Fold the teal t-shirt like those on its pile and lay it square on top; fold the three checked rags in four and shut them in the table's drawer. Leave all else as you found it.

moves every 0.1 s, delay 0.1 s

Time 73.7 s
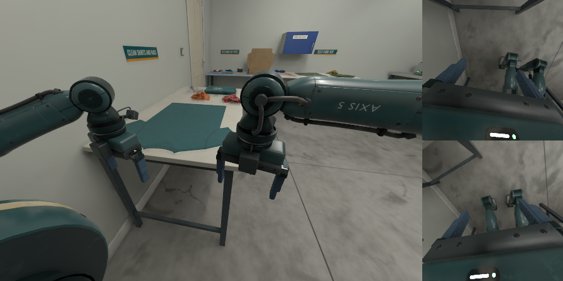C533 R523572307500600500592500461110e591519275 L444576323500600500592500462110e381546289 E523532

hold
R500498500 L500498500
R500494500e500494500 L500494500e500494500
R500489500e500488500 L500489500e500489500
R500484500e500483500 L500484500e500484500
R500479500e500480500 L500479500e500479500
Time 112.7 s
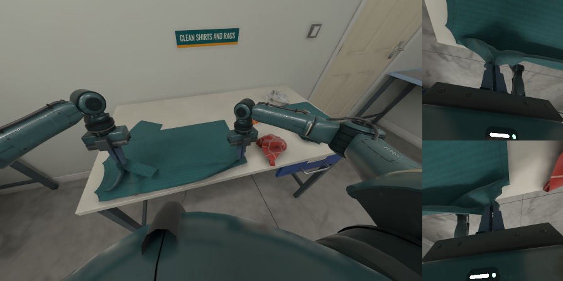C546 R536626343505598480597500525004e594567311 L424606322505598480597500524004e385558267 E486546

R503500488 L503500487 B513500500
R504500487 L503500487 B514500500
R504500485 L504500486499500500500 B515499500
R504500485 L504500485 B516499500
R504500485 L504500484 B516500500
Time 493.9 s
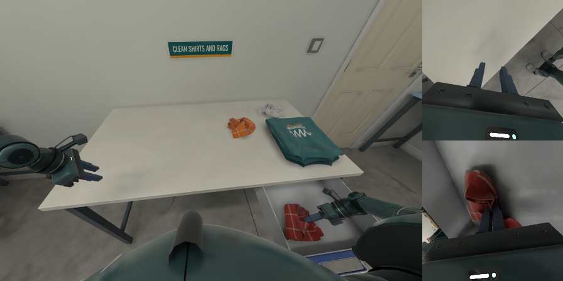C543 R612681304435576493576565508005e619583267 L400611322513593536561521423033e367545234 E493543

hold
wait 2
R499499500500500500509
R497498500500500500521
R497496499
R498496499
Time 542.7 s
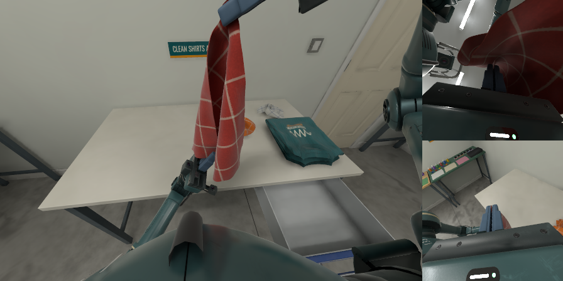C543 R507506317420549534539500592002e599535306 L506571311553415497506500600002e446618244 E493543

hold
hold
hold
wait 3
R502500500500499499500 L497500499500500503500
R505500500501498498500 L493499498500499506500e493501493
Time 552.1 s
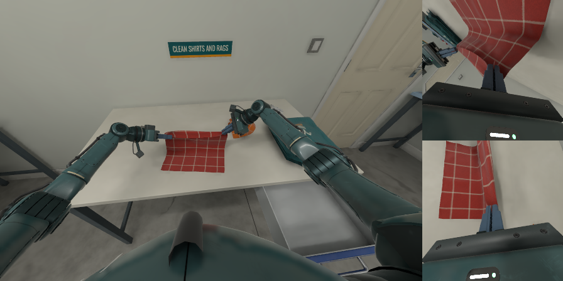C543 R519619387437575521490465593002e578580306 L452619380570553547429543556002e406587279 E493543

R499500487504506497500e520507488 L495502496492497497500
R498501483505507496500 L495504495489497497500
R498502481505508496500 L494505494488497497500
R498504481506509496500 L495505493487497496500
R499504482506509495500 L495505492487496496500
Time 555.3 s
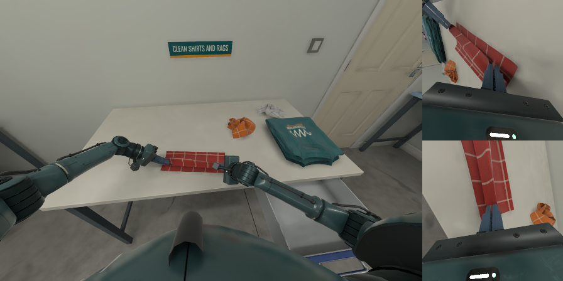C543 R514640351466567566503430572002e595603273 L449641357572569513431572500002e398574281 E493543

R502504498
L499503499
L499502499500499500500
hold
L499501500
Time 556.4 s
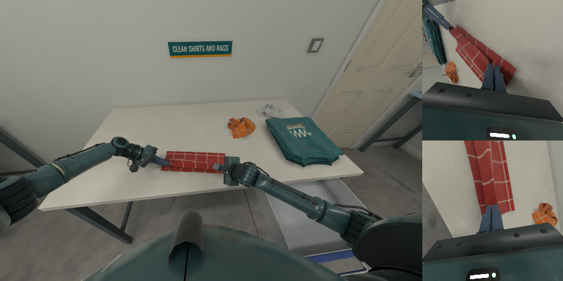C543 R514640350465568565504432573002e596602273 L449640355572569512431572501002e397574280 E493543

R505465503494497502500 L502466498511505498500
R505463502493497503500 L503464496512505498500
R505462502493496503500 L503463496512505498500
R505463501493496503500 L504464495512506498500
R505463500493496503500 L505464494512506498500e486488488
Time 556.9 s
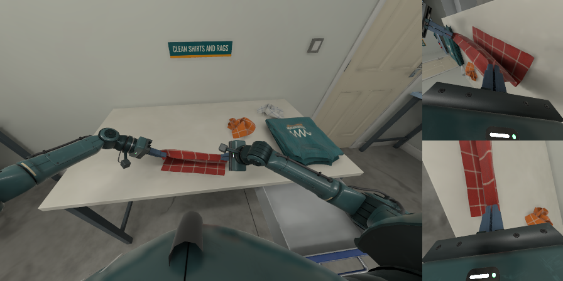C543 R516621351457573554501441581002e601593281 L450621354575563519434571523002e388568275 E493543

R505463499493496503500 L505464493512506498500e487488489
R506463499493496503500 L505464493512506498500e488489488
R506464498493496503500 L506465492511506498500
R506464496494495504500 L506464490510507498500
R507463495494495504500 L507463488510507499500
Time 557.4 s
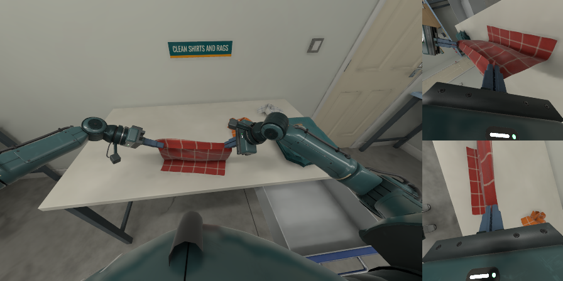C543 R519602350449576541498452587002e605584287 L453602350579557524439566545002e382562269 E493543

R507463493494495503500 L508463486510507500500
R508463492494495503500 L508464484510507500500
R508466490494495504500 L508466482510508499500
R508468490494495504500 L508469480509508499500
R507473488494494503500 L507472479509507500500
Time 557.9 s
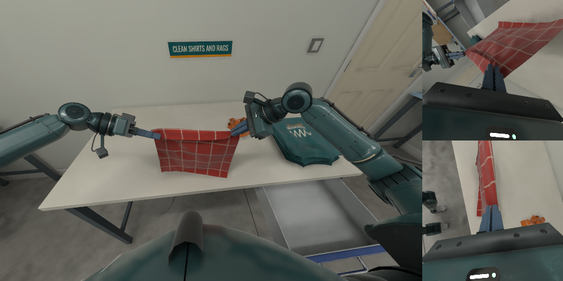C543 R522584346441576529494460591002e609575290 L457585343582553523446557562002e377557263 E493543

R506477485494495503500 L507476476509507500500
R506480475494497503500 L506480469507507499500
R506483465494498503500 L505483462505506498500e489490476
R505487461494498503500 L504486461505506499500
R504492465494498503500 L503492466504505499500
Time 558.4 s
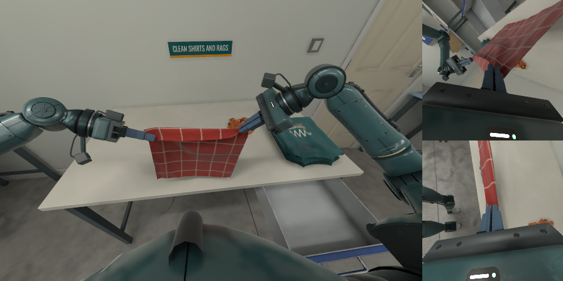C543 R526572335435574517490469594002e613571288 L460572328585549521454548575002e372553254 E493543

R502507480496499503500 L502507481503502499500
R500521497 L501521497501498499500
R498527511 L499526511500495500500
R497525520499500500500 L497525520498493500500
R496522527 L497523528498493501500
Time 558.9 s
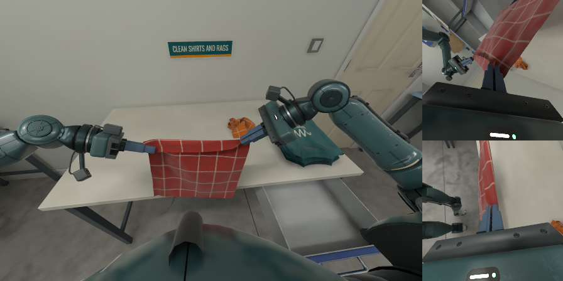C543 R526578328432572512489474596002e617572282 L461578322585547523454545577002e370553247 E493543

R496521532 L496521532498493501500
R496521533501501499500 L496521532497493501500
R497522530 L496522530497493501500
R497523528501501498500 L497523528497492500500
R497524528 L497524528498492500500
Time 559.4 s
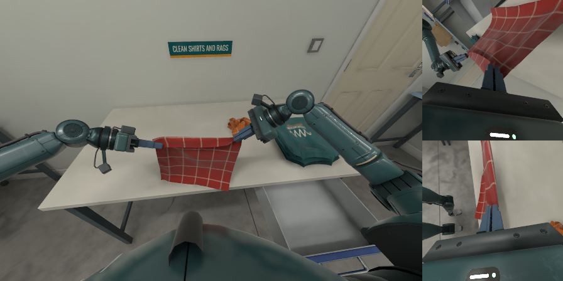C543 R524590344433573512489474596002e610578287 L459590338581549531445548568002e374558256 E493543

R496525527500501498500 L497524528498493501500
R497525527 L496525527497493501500
R497525527 L496525527497492500500
R497524527501500499500 L497525527497492500500e512508516
R497525527501501498500 L497525526497493501500e513507517
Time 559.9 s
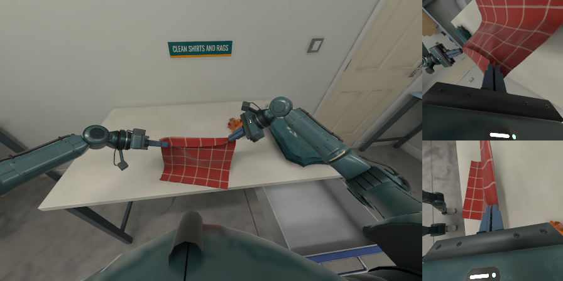C543 R523602357434574512489475596002e601582292 L457602351577551538437551559002e380564264 E493543

R497525527 L496525526497493501500e514508517
R497526526501501499500 L496526526497493500500
R497525525 L497526526497493500500
R497524524501501499500 L497524525497493500500
R497523522501501498500 L497522522497494500500
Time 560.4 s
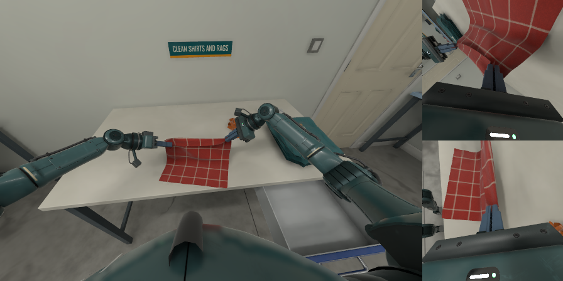C543 R521617372436575514489473596002e591584298 L456617366571554544430554547002e388570273 E493543

R498518517 L498518518497495500500
R499512513 L498513513498496501500
R500507507 L499507507
hold
hold
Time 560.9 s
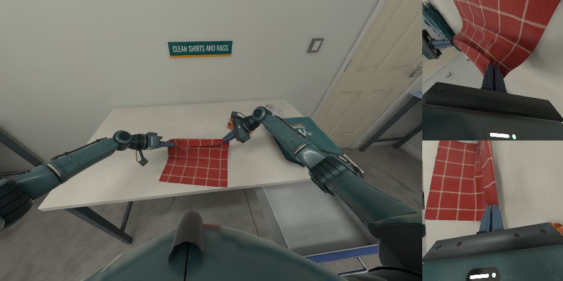C543 R520624379437576515489473596002e583584302 L455624373568556547427555540002e395574278 E493543

hold
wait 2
R500495497501502499500 L499496499499500499500
R500490493502505499500 L499491499498501499500
R500486489503507498500 L499487499496502498500
R500484486504509498500 L498486499495502498500
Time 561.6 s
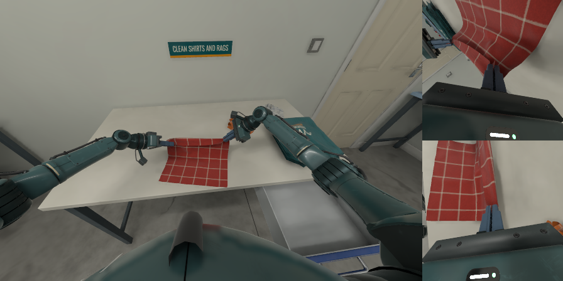C543 R520622378438577518492471595002e586584300 L455623373569556546428556540002e394573278 E493543

R500484483504510498500 L498486499494502498500
R500487480505510498500 L498488498493502498500
R499492479505509497500 L499493497493502497500
R499496478506508496500 L499498495493501498500
R499500477507506495500 L498501490491500498500
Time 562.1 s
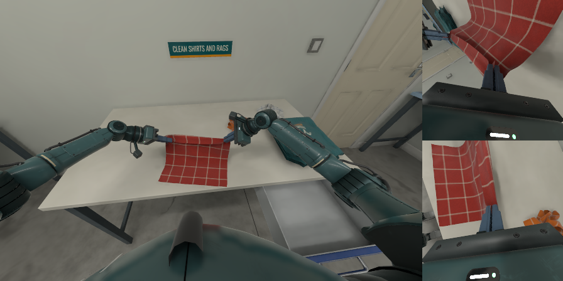C543 R520615369446577535507463593002e596586293 L454617372573558537432564536002e395570281 E493543

R498503475507504495500 L497503484490499499500
R498505475507503495500 L496506479490498499500
R498506475508502494500 L496507477490498499500e488495490
R498506477508502495500 L496509478490499499500e490495492
R498508478508502496500e506506487 L496510480491499500500e492494494
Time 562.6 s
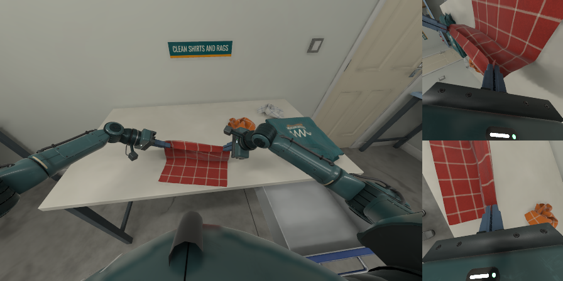C543 R518616357455576548510451587002e601589285 L453618364574561528433570525002e391568278 E493543

R499512479507503496500 L497513482492499500500e493491496
R499515481507503496500 L497514483492499500500e495491498
R499517483507502496500 L496515485492499501500e497494499
R499517485507502497500 L497516486493499501500e498496500
R500516488505502497500 L497514489495499501500e499498501
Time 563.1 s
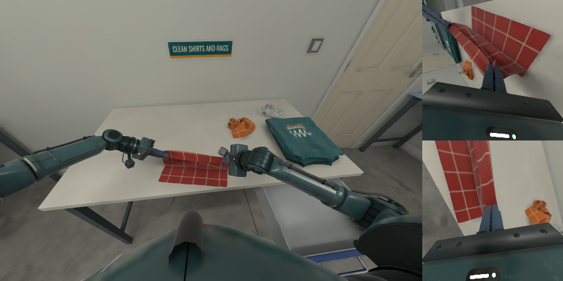C543 R517622345463571561509438578002e603594277 L452625354574564519433574512002e388565277 E493543

R500512492504501498500 L497511492496499500500e499499499
R500507496 L498506496
hold
L498501500500500501500
L498500500
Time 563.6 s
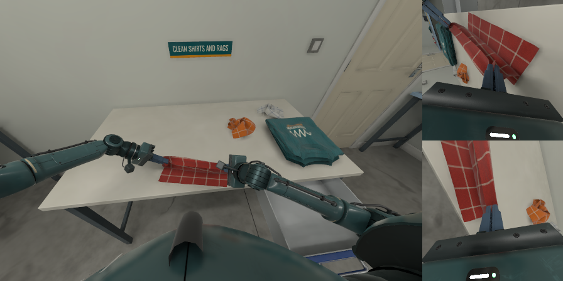C543 R516627341465567565508433574002e603598273 L452629350574565515433574507002e388564277 E493543

hold
hold
hold
R502495504499500500500 L499495503502500500500
R502489508497500501500 L499489506503500500500
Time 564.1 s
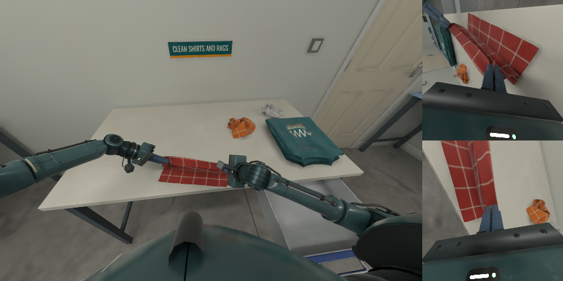C543 R516627341465568565508433574002e603598273 L452629350574566515433574508002e388564277 E493543

R503484513495499502500 L499483510505500500500
R503481517494498502500 L500480513507500500500
R503481519493498503500 L500480516508500500500
R503483521493498503500 L500482518508500500500
R503487522493498503500 L501486520509500500500
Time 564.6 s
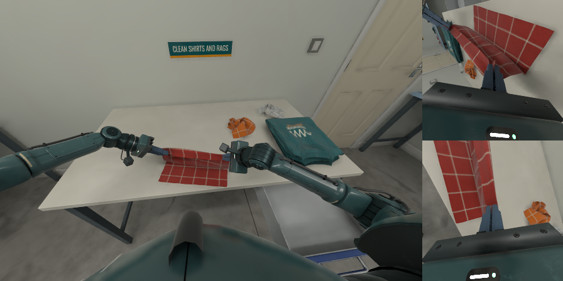C543 R517619347461571559509440579002e603592280 L452621355574564520433573515002e388562277 E493543

R503490523493498504500 L501490521509500500500
R503495523492498504500 L501495521509500500500
R503500524491498504500 L501500522509499501500
R503505525491498505500 L502505523510499501500
R503508525491498506500 L502510524510499502500
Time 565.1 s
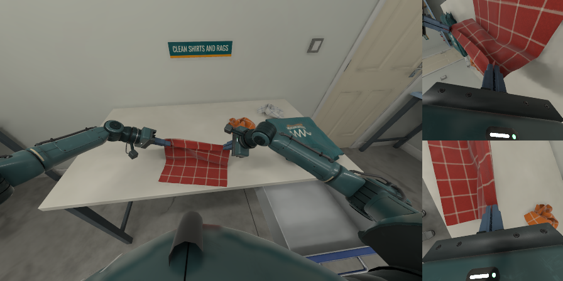C543 R519616360453576545510453588002e601588287 L454617367574560530433569528002e392563281 E493543

R503512525492498505500 L502513525509499502500
R503514525493498504500 L502515524508498501500
R503517524494499504500 L502518523506497501500
R502517520495500503500 L502518519504496501500
R501511509499500501500 L501511508500497501500
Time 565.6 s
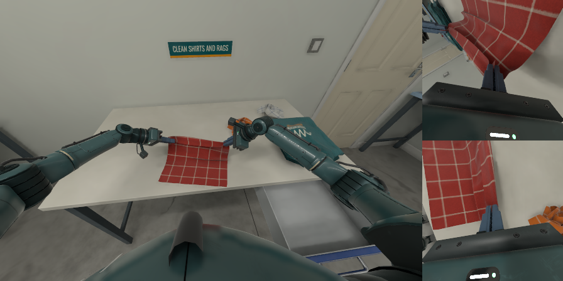C543 R520624372446577534510466594002e595587293 L455625379572557540431563535002e402570286 E493543

R500503496503501499500 L498504495496499500500e497496500
R498499482506501497500 L496499482493500499500e486491494
R498499473507501496500 L496498473491501498500e480492489
R498499470507502495500 L496498470490501498500e479491487
R498501471507502495500 L496500470489500499500
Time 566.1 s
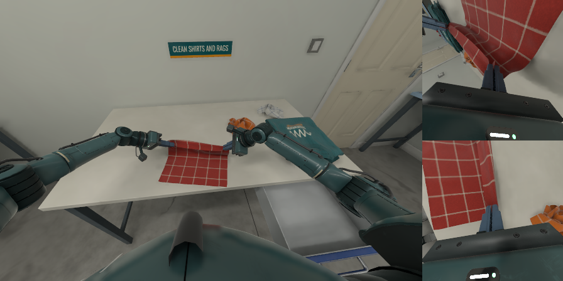C543 R520626366450576541510458590002e597589290 L454626373572559535431567528002e400569285 E493543

R498502474508502495500 L496502473489500499500
R498504474508503495500 L496504474490500499500
R498505475508503494500 L496505476490500500500
R498506476508503494500 L496506476490499500500
R498507477507503495500 L496507478491500500500
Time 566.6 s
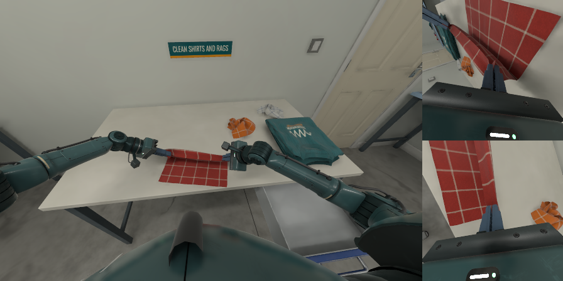C543 R518627352459574554509445583002e602593281 L453628359573564524432572515002e392566280 E493543

R498509477507502497500 L496510479493500500500
R499512479507502497500 L497511481494500500500
R500513482506502497500 L497511483494500501500
R499511486504502497500 L497510487495501501500
R500509490503501498500 L497509491496500501500
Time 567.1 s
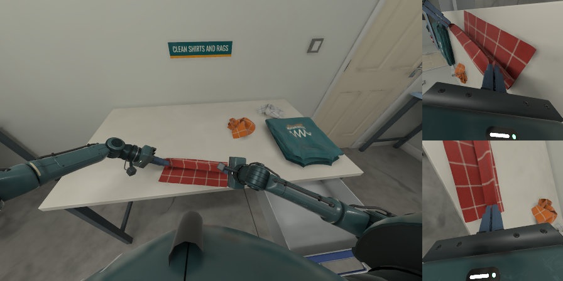C543 R517633341465569564509435575002e602599272 L452633350573566516432573507002e389566276 E493543

R500505495502501498500 L498506495497500500500
hold
hold
R501500501500500500500
hold
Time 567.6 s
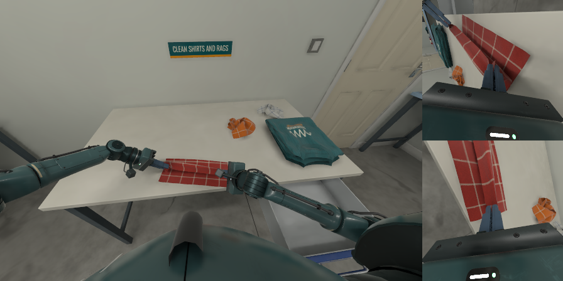C543 R516634338466568565508433574002e602601269 L452636348573567513432573505002e389567276 E493543

hold
R502495503499500500500 L499494502501499500500
R502489507497500501500 L499488506503499500500
R502483512496499501500 L500483510505500500500
R503480515495498502500 L500481513506500499500
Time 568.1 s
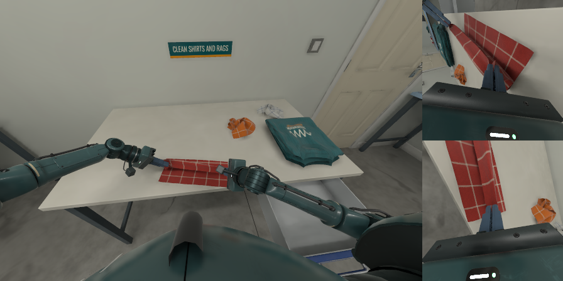C543 R516631340465569564509435575002e602599270 L452632349573566516432573507002e388566276 E493543

R504480518494498503500 L500480515508500499500
R503482520493498503500 L501481518509500499500e501494505
R503487522493498503500 L501486520509500499500
R504491524492498503500 L501491521509500499500
R504494526492498504500 L501495523510500500500
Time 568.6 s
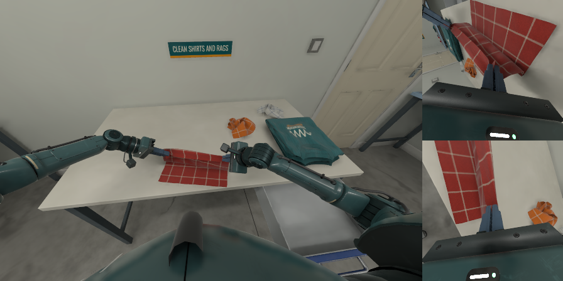C543 R518623350459573554509444582002e603593279 L453624358575562524434573519002e389564278 E493543

R503496528491498505500 L501496525510500501500
R503497529490498505500 L502498525510500502500
R503498529490498505500 L502498526511500502500
R504501527492498505500 L502502525509499501500
R503506526494498505500 L502506524507497501500
